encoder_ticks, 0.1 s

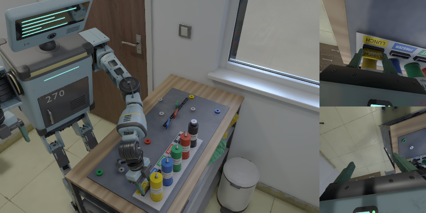R joints 125 68 -80 117 -73 108 -137, 375 -333 358, 9 1 -100, -17 99 0, 110. L joints 94 -3 -100 42 72 -68 67, 645 27 51, 31 9 -95, -26 96 0, 53. Torso joints 490. Base. Camera 1141 -373 1025, -55 54 -64, 70 72 0
3470,2817,1137,3382,1223,3276,493,110,3120,2012,910,2528,2870,1272,2811,53,490,0,0,2048

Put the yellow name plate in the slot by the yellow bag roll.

3470,2817,1137,3382,1222,3276,493,110,3119,2011,910,2526,2869,1273,2810,65,490,0,0,2048
